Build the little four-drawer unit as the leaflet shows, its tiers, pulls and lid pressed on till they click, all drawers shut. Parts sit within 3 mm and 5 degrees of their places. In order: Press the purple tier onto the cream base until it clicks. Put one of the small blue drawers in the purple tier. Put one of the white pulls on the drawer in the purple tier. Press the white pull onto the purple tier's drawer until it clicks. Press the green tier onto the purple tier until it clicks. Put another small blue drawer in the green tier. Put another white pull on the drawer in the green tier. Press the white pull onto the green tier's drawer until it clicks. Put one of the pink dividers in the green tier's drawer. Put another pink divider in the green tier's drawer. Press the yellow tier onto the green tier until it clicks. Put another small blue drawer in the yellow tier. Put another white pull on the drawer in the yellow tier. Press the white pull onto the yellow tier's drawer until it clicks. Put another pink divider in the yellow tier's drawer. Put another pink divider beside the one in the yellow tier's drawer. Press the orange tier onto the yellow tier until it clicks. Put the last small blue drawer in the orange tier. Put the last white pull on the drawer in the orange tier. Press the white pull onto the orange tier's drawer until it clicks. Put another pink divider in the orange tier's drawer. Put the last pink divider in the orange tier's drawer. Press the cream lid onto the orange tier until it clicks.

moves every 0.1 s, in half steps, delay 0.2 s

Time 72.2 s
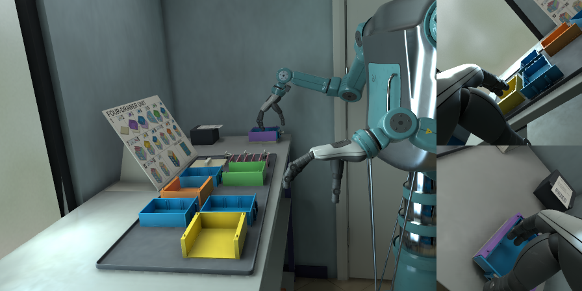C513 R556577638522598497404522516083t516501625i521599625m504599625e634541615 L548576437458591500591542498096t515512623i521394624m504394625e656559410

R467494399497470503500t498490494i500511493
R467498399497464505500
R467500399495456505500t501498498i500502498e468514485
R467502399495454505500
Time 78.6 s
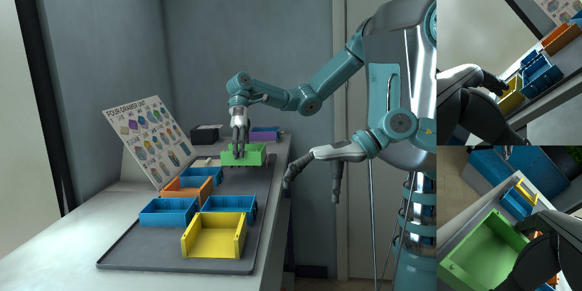C513 R516571522500600500475500403096t517484621i521612621m504610624e579545576 L548576437458591501591542498096t515512623i521394624m504394625e656559410

R533488593497556512500
R534488596499556516500
R532488587500554518500
R528488576502554519500t497536503m501477502e585522523
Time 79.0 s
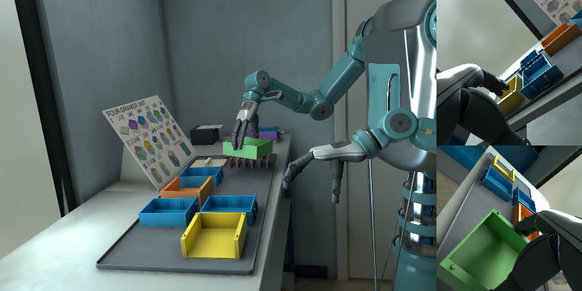C513 R521570539492600499443495418096t516484621i521612621m504610624e595552588 L548576437458591501591542498096t515512623i521394624m504394625e656559410

R525488571504556517500e577522505
R525488571504556517500
R525488571507556516500
R525488573509558514500
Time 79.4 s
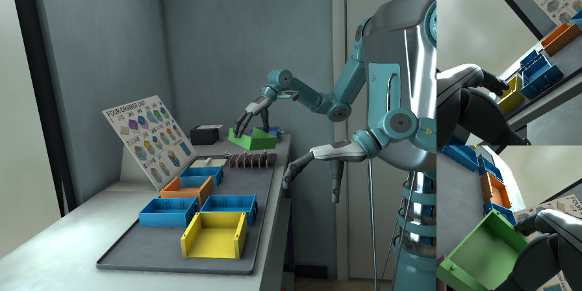C513 R527567556479598505416485448096t515484621i521612621m504610624e614556594 L548576437458591501591542498096t515512623i521394624m504394625e656559410

R525486575510558512500t498535503i499465506
R524484577508556508500
R524486579507556504500
R524490579506558501500
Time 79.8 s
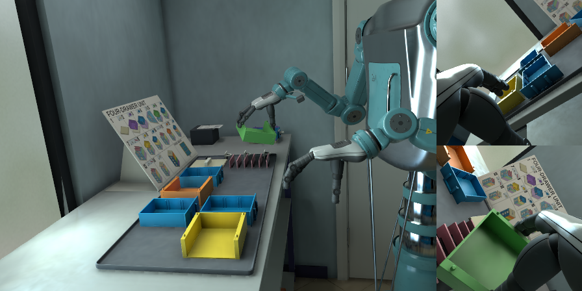C513 R532564573474594520404476485096t515484621i522612621m504611624e626560591 L548576437458591501591542498096t515512623i521394624m504394625e656559410

R523492581502558498500
R522494585498558498500t498534503m500476502
R522496587495556495500
R522500587491556494500
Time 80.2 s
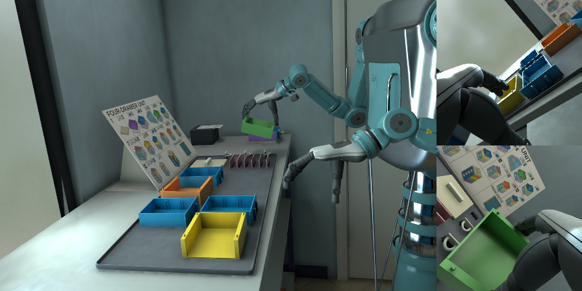C513 R538561591483593533407474525096t515484621i522612621m505610624e627562587 L548576437458591500591542498096t515512623i521394624m504394625e656559410

R522502587487558495500
R522506585484558499500
R521508582482556500500
R521510580481556502500t498533503i499465506
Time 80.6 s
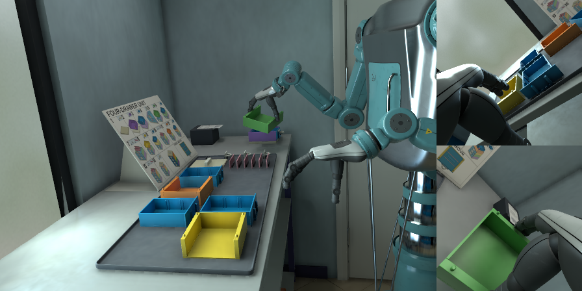C513 R544560609499595530425479562096t515484621i522612621m505610624e621562585 L548576437458591500591542498096t515512623i521394624m504394625e656559410

R522512578481556504500
R522514578481558504500
R523516581482558506500
R523518581486556507500t499532503i498465506m500475502e471484518
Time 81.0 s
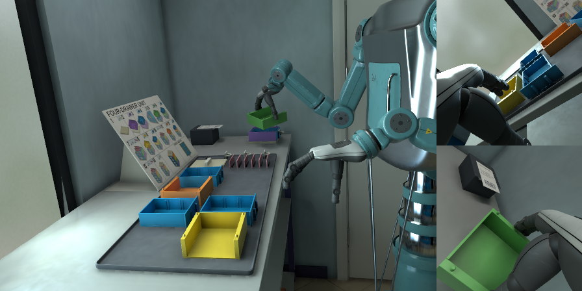C513 R549562626506599515458489590096t515484621i522611621m505610624e613561584 L548576437458591500591542498096t515512623i521394624m504394625e656559410

R524520579490554508500
R522520577492552508500
R519518563494544507500
R514514548497534503500
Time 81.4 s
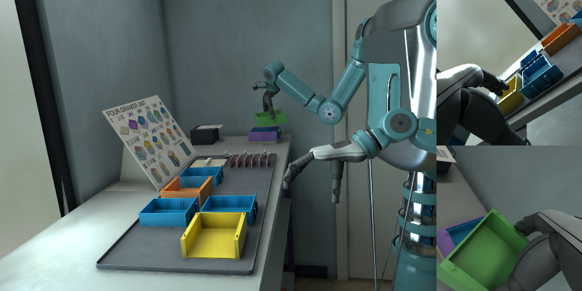C513 R554566643504600501499499600096t516484621i522611621m505610624e606557588 L548576437458591501591542498096t515512623i521394624m504394625e656559410

R507508526500518500500
R502502509
R500500500502500500500
hold
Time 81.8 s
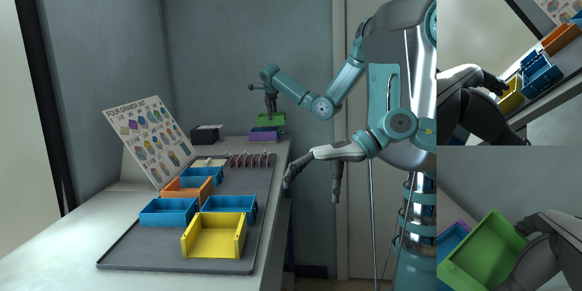C513 R557569653501600497524502597096t516484621i521611621m504610624e602554590 L548576437458591500591542498096t515512623i521394624m504394625e656559410

R497500497
R487500495500502500500
R475502491
R468502489500504500500
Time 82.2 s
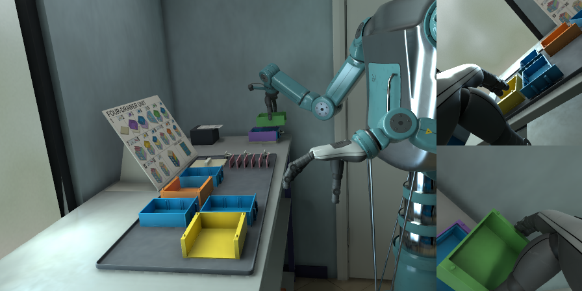C513 R557569653501600498524502597096t516484621i521611621m504610624e602554590 L548576437458591500591542498096t515512623i521394624m504394625e656559410

R468502489
R472504490500504502500
R475506491t497531503i499464506m500474502
R483508492
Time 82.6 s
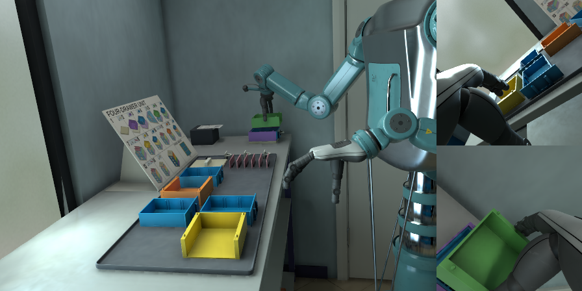C513 R551570651501600498526502596096t516484621i521611621m504610624e597552589 L548576437458591500591542498096t515512623i521394624m504394625e656559410

R493510496
R500512500
R502512500
R500508498
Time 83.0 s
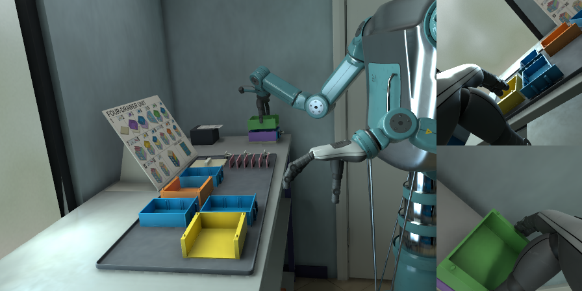C513 R547572650500600498528502596096t516484621i521611621m504610624e595552588 L548576437458591500591542498096t515512623i521394624m504394625e656559410

R497502497
R496500499
R496502501
R499502504
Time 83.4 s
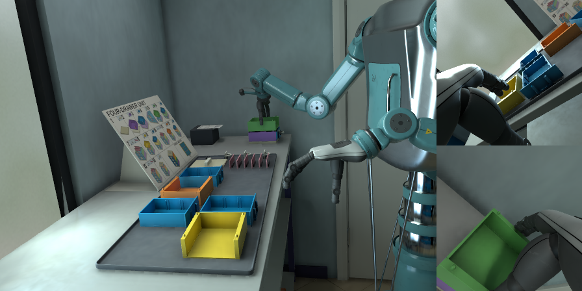C513 R547573650500600498528502596096t516484621i521611621m504610624e596552587 L548576437458591500591542498096t515512623i521394624m504394625e656559410

R503502503
R506502501
R504502499
R500504498
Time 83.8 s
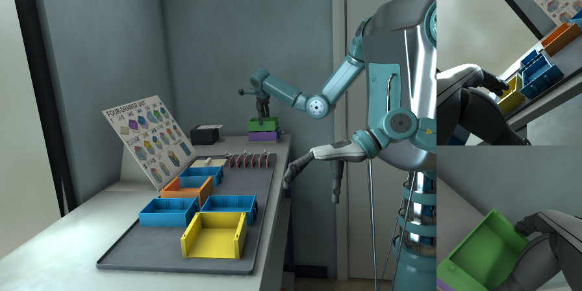C513 R547574650500600498528502596096t516484621i521611621m504610624e595552587 L548576437458591500591542498096t515512623i521394624m504394625e656559410

R498508500
R498516500
R498524500
R498534500
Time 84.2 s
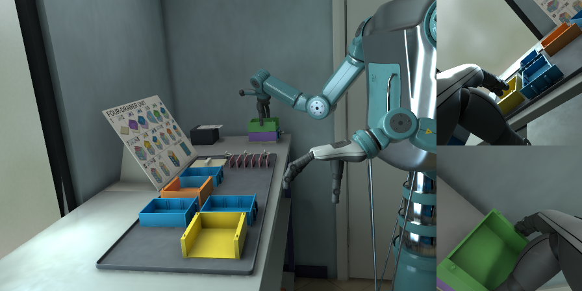C513 R547575650500600498528502596096t516484621i521611621m504610624e596552587 L548576437458591500591542498096t515512623i521394624m504394625e656559410

R500544500t501542502i499468506m500482501
R500544498
hold
R500544500497500495500
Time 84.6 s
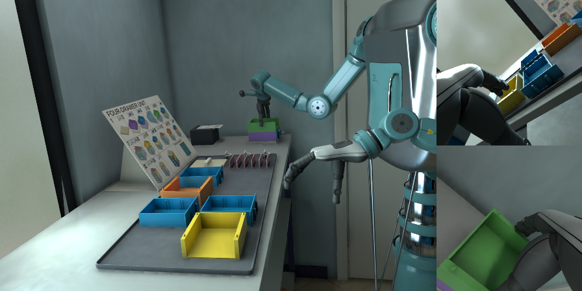C513 R547575650498600499528501596096t515484621i521611621m504610624e596553587 L548576436458591501591542498096t515512623i521394624m504394625e656559410

hold
hold
R500530500
R500518500
R500506500
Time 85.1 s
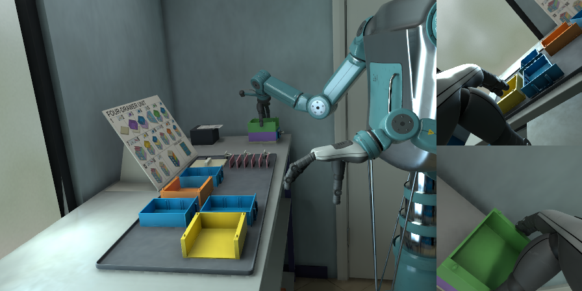C513 R547575650498600498528502596096t515485622i520613620m503611623e596553587 L548576436458591501591542499096t515512623i521394624m504394625e656559410

R500496500
R500490500
R500488502
R502486502
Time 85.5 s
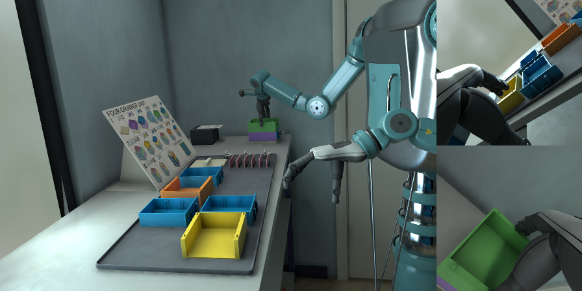C513 R547575650500600497528503596096t516486622i521613620m504612623e595553587 L548576437458591500591542498096t515512623i521394624m504394625e656559410

R500488500
Rt498540502
R500496500
hold
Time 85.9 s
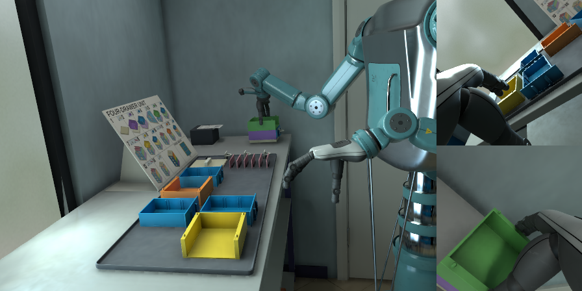C513 R547573650500600497528502596096t517486622i521613620m504612623e595552587 L548576437458591500591542498096t515512623i521394624m504394625e656559410

hold
hold
R500502500
R500504500
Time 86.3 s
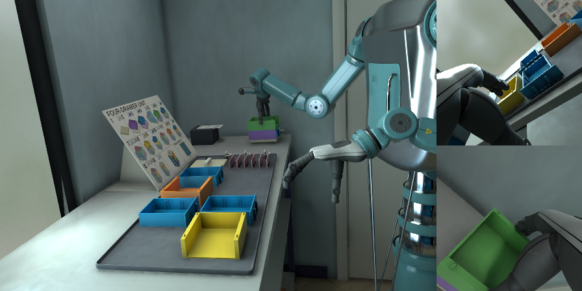C513 R547573650500600498528502596096t517486622i521613620m504612623e595552587 L548576437458591500591542498096t515512623i521394624m504394625e656559410

R500506498t497540502i500466507m501481502
R500506498t497531503i500475506m501485502
R500504500t499510502i500492503m500495501
Rt501499500i499500500m499500500
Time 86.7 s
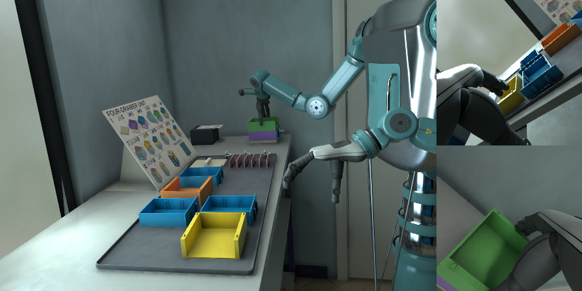C513 R547574650500600497528502596096t516486622i521613620m504612623e595552587 L548576437458591500591542498096t515512623i521394624m504394625e656559410

Rt502498499i499501499m499501499
Rt502498499i499501499m500501499
Rt501499499i500502499m500502498
Rt501495497i500505496m500505496
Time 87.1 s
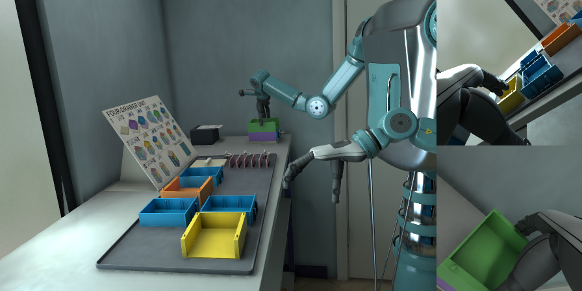C513 R547575650500600497528502596096t516482621i521615619m504613622e595552587 L548576437458591500591542498096t515512623i521394624m504394625e656559410

Rt500493496m500505496
Ri500501498
Rt498497498i500499501m500501499
R500498500t499499499
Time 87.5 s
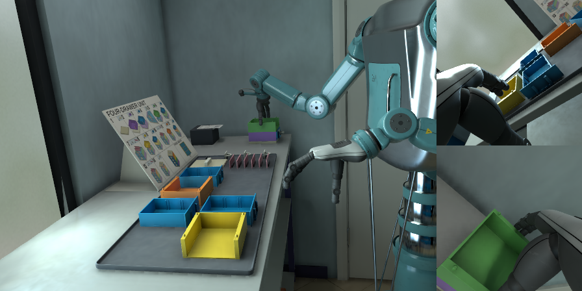C513 R547574650500600498528502596096t517477618i521619616m504618618e595552587 L548576437458591500591542498096t515512623i521394624m504394625e656559410

R500478500
R500456498t500501501i501497502m500497502
R496448489500496500500t500509505i501492505m500491505
R489454473500490500500t500512507i500487507m500488507
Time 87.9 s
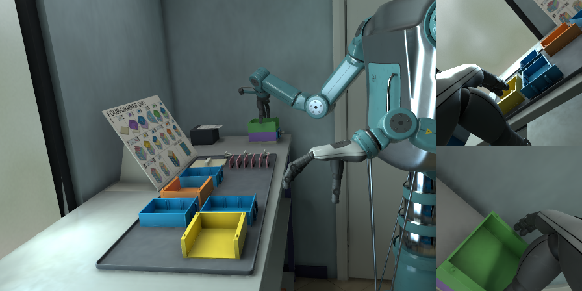C513 R547571650500600498528502596096t516476616i521618617m504619618e595552587 L548576437458591500591542498096t515512623i521394624m504394625e656559410

R477474446500480500500i500487507m500488506
R465494419500470500500t500507503i500487504m500489503
R460504403500466500500t500509502i500490502m500488501
R457504396500466500500t500511502i500491501m500488500
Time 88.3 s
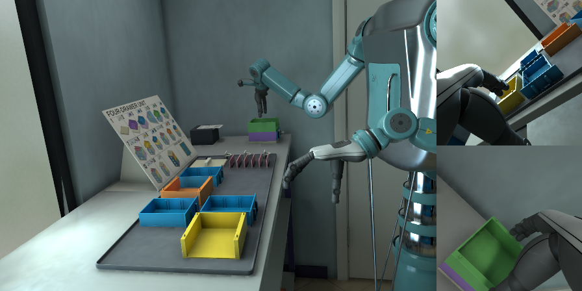C513 R544564642500600498517502598096t515487623i521605624m504606625e593551586 L548576437458591500591542498096t515512623i521394624m504394625e656559410

R457508396500466500500i500489500m500488500
R457510396500464500500t500505500i500489500m500488500
R459512397500460500500t500508500i500490500m500488500
R459514397500458500500t500511500i500489500m500488500
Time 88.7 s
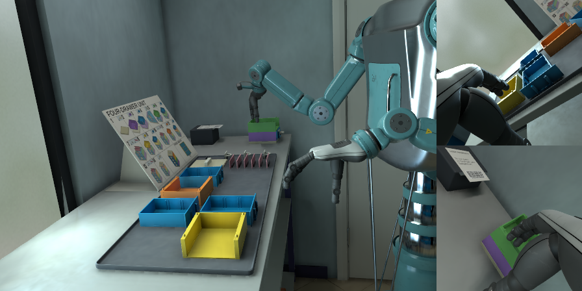C513 R535565620501600499492501600079t516498625i521591626m504592625e594556576 L548576437458591500591542498096t515512623i521394624m504394625e656559410

R459514397500458500500t500511500i500489500m500488500
R459516397500458500500t500511500i500489500m500488500
R459516397498460500500t500510500i500488500m500488500e504506470
R459516399498462500500t500510500i500494500m500495500
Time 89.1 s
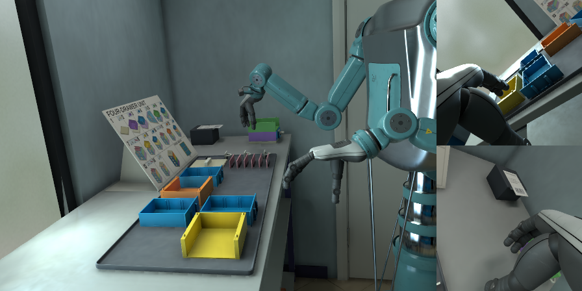C513 R526567598501600500462500592054t515508625i521578626m504577625e595559567 L548576437458591500591542498096t515512623i521394624m504394625e656559410

R459516399500464502500t500510500i500494500m500495500
R459514397500464502500t500511500i500496500
R459514397500464500500t500503499i500495499m500497499
R457514398500464502500t501516496i500487497m500493498e485492495
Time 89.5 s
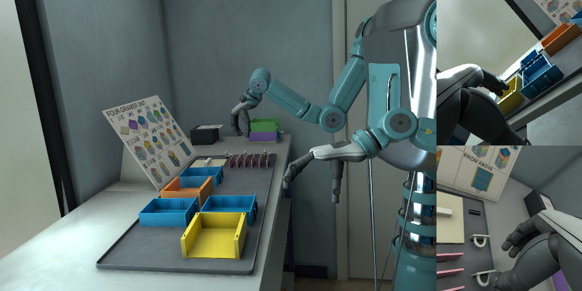C513 R517571576501600500438500578034t515520625i521569626m504568626e595559560 L548576437458591500591542498096t515512623i521394624m504394625e656559410

R457516398498462502500t500503500i500499500m500499500e478488524
R459516399498460502500t500510498i500495499m500498499e472480535
R459516399498458500500t499497501i500506501m500503501e465474529
R457516398500458502500t499497501e458468524
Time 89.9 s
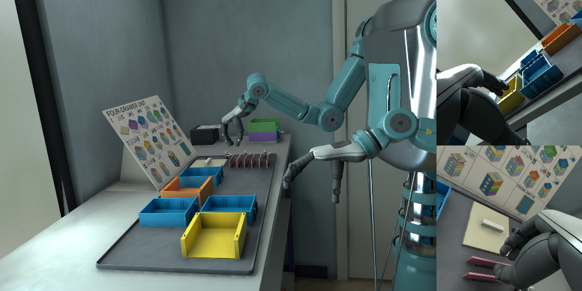C513 R508574554500600501419500558017t516530623i521561625m504564625e592558558 L548576437458591500591542498096t515512623i521394624m504394625e656559410

R458516401498460502500e453462518
R459514407498462500500e455462500
R466510423498468500500e467472483
R474508439498476502500e480482477
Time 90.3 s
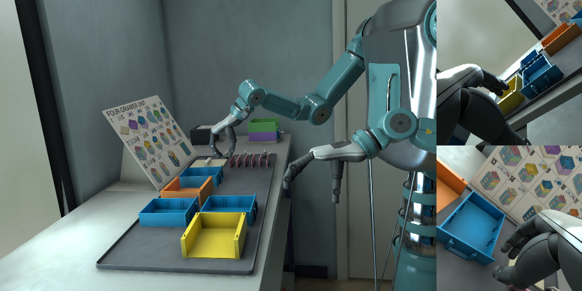C513 R499578532500600501405500531023t515527624i521566625m504566625e583551562 L548576437458591500591542498096t515512623i521394624m504394625e656559410

R484504468498488502500
R494500490
hold
hold
